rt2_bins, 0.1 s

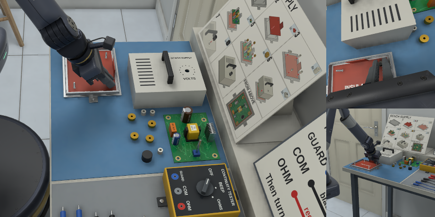R 514 -14 28, 52 22 -83, 39 -92 0, 11. Base. Camera 654 -847 886, 1 67 -74, 98 12 13

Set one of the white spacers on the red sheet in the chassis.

0 128 128 126 128 128 128 255 128 128 128
